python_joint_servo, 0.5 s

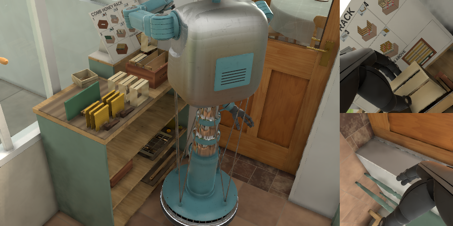R joints 31 13 -121 45 -110 76 -68, 60 -292 609, -85 -6 -52, 23 -93 -27, 96, tips 15 -12 123, 21 106 124, 4 106 125. L joints 82 11 -81 73 41 -101 91, 582 102 1042, -6 6 -100, -81 -59 1, 42, tips 15 -18 124, 24 -74 125, 7 -74 125. Torso joints 386. Base. Camera -1209 752 1822, 74 -33 -58, -39 -92 3
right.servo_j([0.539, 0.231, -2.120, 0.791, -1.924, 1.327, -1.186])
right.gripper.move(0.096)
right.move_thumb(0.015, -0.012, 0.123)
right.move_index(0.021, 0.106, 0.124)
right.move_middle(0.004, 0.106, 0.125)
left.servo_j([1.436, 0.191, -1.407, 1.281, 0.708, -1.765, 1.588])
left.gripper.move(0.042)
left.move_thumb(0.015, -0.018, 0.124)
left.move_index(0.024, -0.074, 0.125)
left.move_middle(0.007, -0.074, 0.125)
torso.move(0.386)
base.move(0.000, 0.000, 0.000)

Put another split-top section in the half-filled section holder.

left.servo_j([1.429, 0.165, -1.422, 1.226, 0.699, -1.754, 1.565])
left.gripper.move(0.027)
left.move_thumb(0.015, -0.029, 0.122)
left.move_index(0.024, -0.069, 0.124)
left.move_middle(0.006, -0.069, 0.124)
base.move(0.000, 0.000, -0.001)
